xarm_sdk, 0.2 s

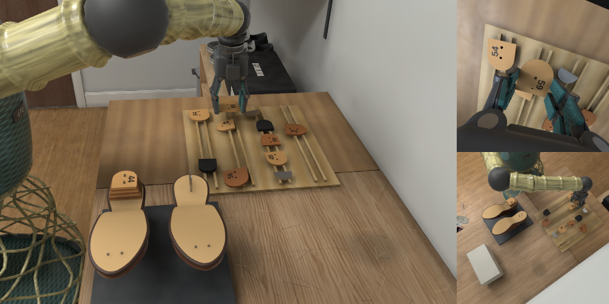R 684 164 68, 0 0 -100, 98 18 0, 58. Base. Camera 694 -889 655, -1 82 -58, 100 3 3
arm.set_servo_cartesian([683.9, 164.3, 68.2, -179.9, 0.0, 100.1])
arm.set_gripper_position(443)
base.move(0.0, 0.0, 0.0)

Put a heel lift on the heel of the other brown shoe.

arm.set_servo_cartesian([678.2, 120.2, 86.0, -179.7, 0.0, 100.0])
arm.set_gripper_position(366)
base.move(0.1, 0.0, 0.0)
